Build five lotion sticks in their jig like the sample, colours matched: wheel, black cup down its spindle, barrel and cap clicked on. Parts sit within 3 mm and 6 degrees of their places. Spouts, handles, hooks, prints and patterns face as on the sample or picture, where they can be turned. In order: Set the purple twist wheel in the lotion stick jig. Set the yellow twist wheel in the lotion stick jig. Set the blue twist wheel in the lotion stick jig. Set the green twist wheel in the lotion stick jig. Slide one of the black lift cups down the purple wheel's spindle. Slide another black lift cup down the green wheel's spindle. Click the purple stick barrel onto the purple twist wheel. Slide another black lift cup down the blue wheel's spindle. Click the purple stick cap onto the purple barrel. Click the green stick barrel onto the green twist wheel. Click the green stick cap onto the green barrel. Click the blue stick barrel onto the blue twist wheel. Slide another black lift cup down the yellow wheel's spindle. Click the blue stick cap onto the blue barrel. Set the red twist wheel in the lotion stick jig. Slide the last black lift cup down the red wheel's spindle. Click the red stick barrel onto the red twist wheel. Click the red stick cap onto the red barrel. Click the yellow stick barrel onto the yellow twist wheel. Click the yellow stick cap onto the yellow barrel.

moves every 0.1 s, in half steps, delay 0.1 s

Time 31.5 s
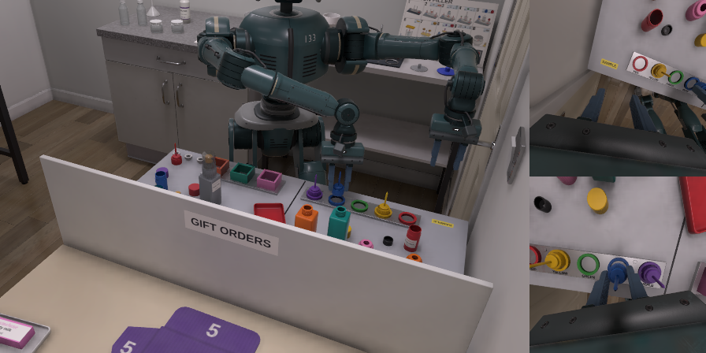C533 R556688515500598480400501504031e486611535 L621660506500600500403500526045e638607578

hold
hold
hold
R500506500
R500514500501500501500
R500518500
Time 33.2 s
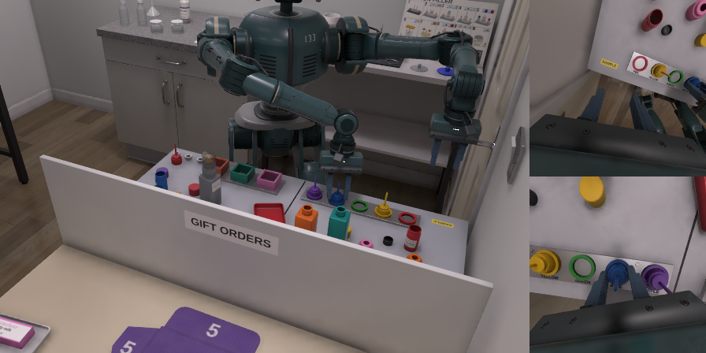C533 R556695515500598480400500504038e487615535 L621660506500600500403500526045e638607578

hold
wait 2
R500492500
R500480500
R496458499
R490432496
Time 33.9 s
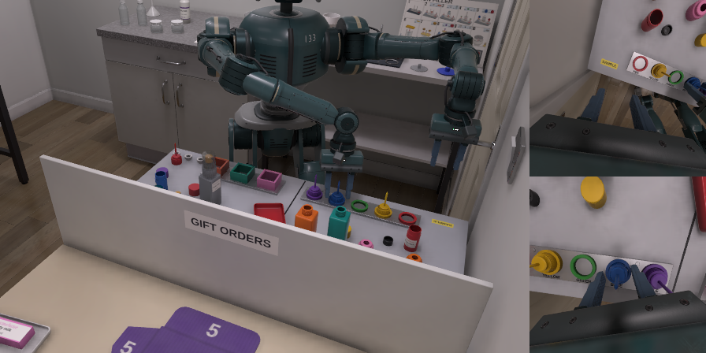C533 R557692515500598480400500504046e486612535 L621660506500600500403500526045e638607578

R476416493503502500500e469446500
R452414486506506500500
R429424480510510499500
R411444476513514499500
R401462472516518499500
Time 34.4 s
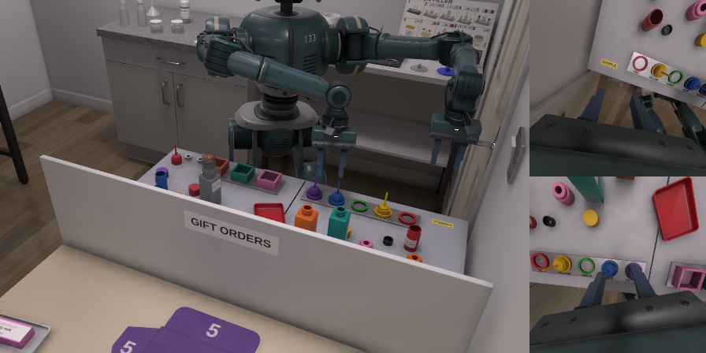C533 R544671511500599485400501509046e470601534 L621660506500600500403500526045e638607578

R397478470516520499500
R394488470517520497500
R391494470517520497500
R394496470517520497500
R394498470518520496500
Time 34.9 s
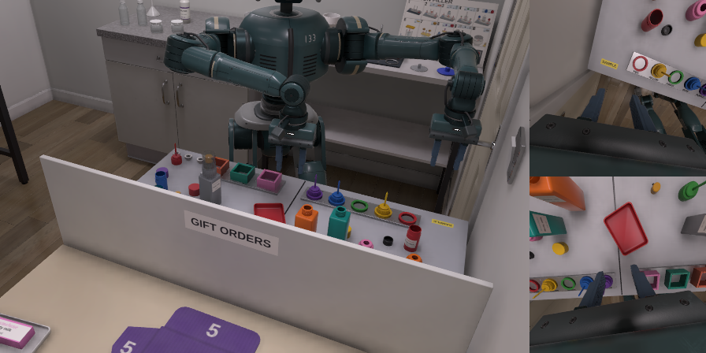C533 R516667504501600500404501527046e446602535 L621660506500600500403500526045e638607578

R395498469517520494500
R395500469517520494500
R395504469514520494500
R395510469514520494500e449512520
R402522470514516494500
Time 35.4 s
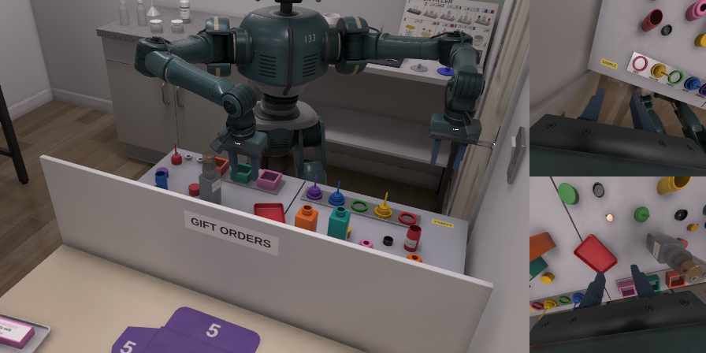C533 R490667496507599513410501543046e431606540 L621660506500600500403500526045e638607578

R414534473511514494500
R432544480507510496500
R456546487
R479542493500502500500
R493534496
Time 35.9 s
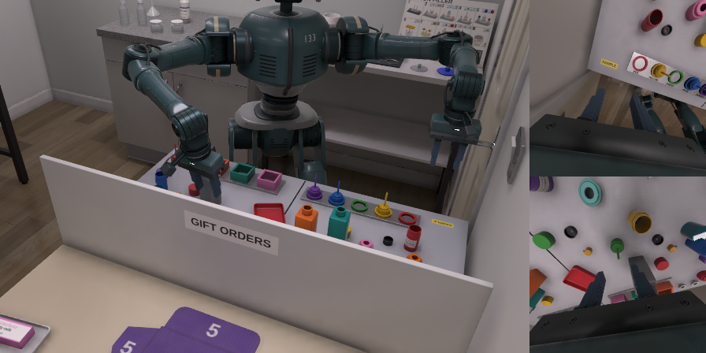C533 R469677490514597520415501553046e423613542 L621660506500600500403500526045e638607578

R497524497
R500514500
R500506500
hold
hold
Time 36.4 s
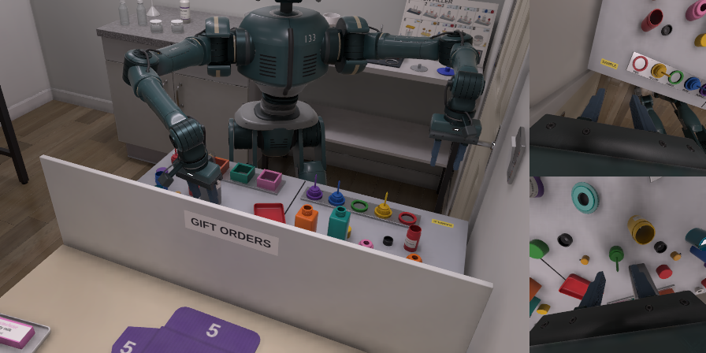C533 R468682490514597520415501553046e423615542 L621660506500600500403500526045e638607578

hold
R501512501
R501526501
R501542501501500501500
R500548500
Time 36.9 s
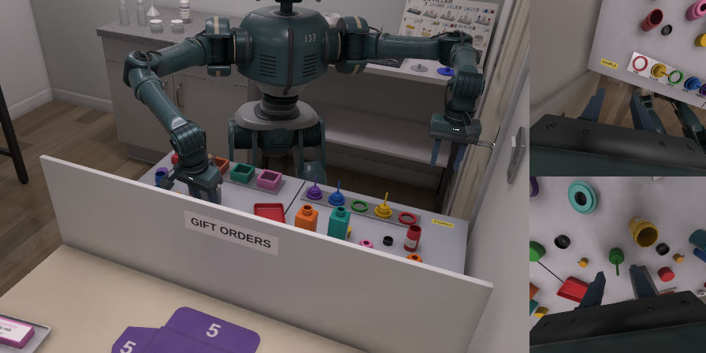C533 R469687490513597520415500553046e424617542 L621660506500600500403500526045e638607578

R500550500
R500544500
R500532500
R500520500
hold
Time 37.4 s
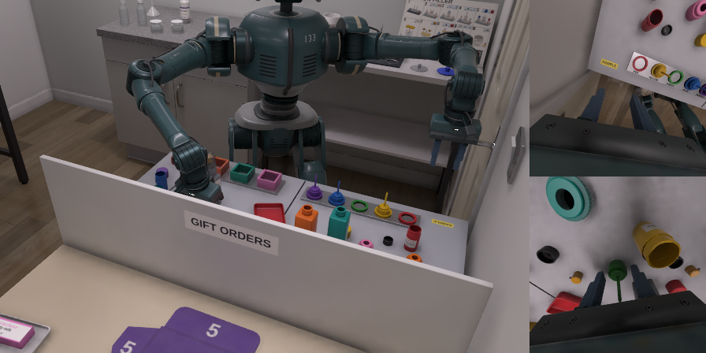C533 R468697490513597521416500553046e425622541 L621660506500600500403500526045e638607578

hold
R500500500500500500477
hold
hold
hold
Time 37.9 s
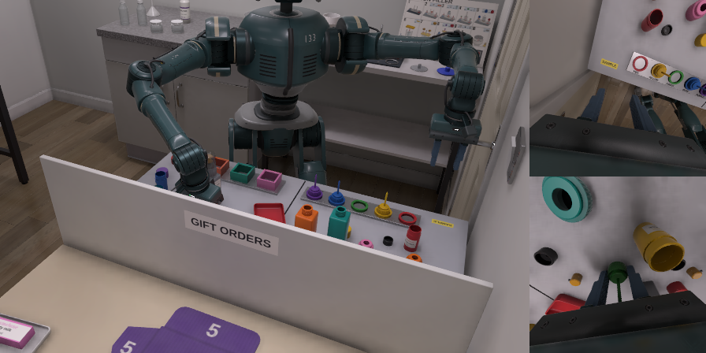C533 R468697490513597521416500554031e425622541 L621660506500600500403500526045e638607578

hold
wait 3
R500488500
R501472499
R508448500
R518432504
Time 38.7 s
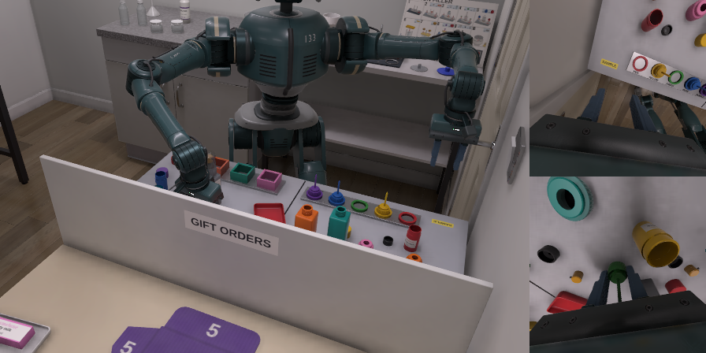C533 R469693490513597521415500553031e425619541 L621660506500600500403500526045e638607578

R540422509500502500500
R561424513500504500500
R581436516500504500500e533464487
R592452519500504500500e544470482
R599466520501504499500e551480480
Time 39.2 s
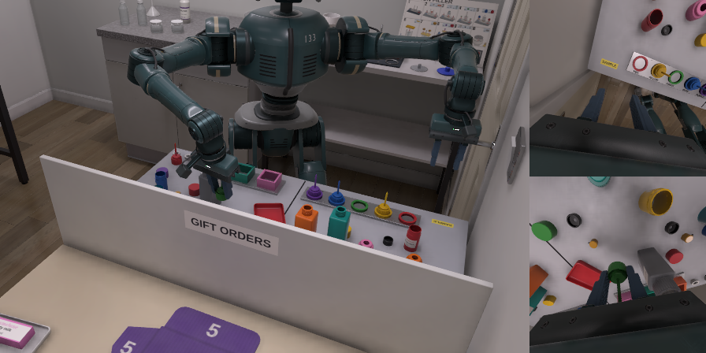C533 R484674493514597520417500556031e431610539 L621660506500600500403500526045e638607578

R603476519501504499500e555488482
R603486519500506500500e562492480
R605490520500506500500e565492483
R606490521500506500500e571490486
R605490520500506500500
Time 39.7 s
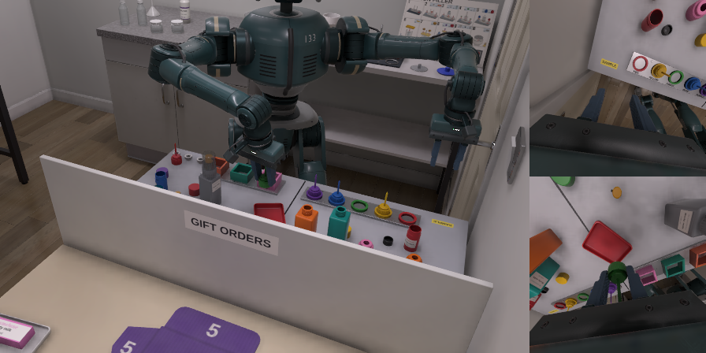C533 R509670497514597520419500559031e444608535 L621660506500600500403500526045e638607578

R605492520499506499500
R605494520500506497500
R605494520500506500500
R606496519500506500500
R605504520500506500500
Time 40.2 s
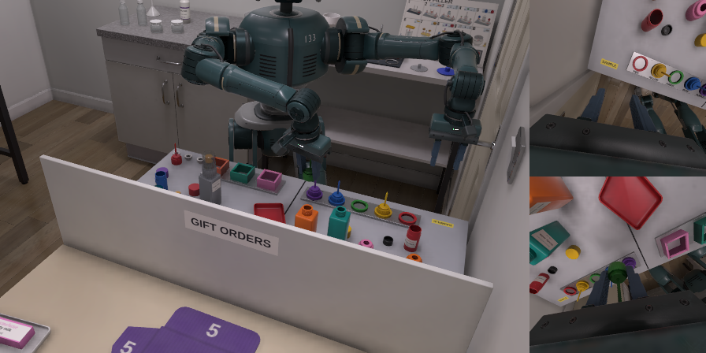C533 R540667503516597519423500564031e471607533 L621660506500600500403500526045e638607578

R602514520
R599528520499504499500
R593542517499504499500
R572556513499504499500
R548564509
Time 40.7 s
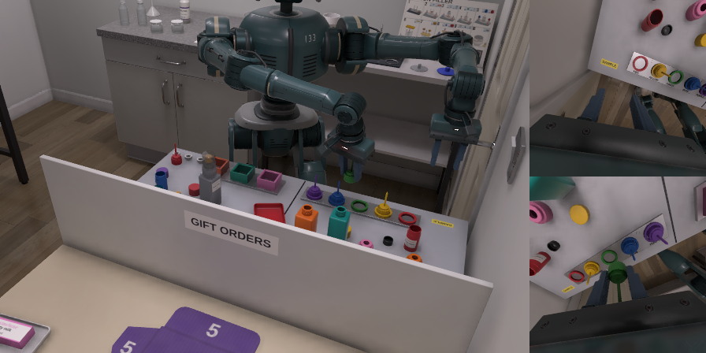C533 R566674508517597519426500567031e496616539 L621660506500600500403500526045e638607578

R525560503
R513550501
R506538500
R500526500
R500516500
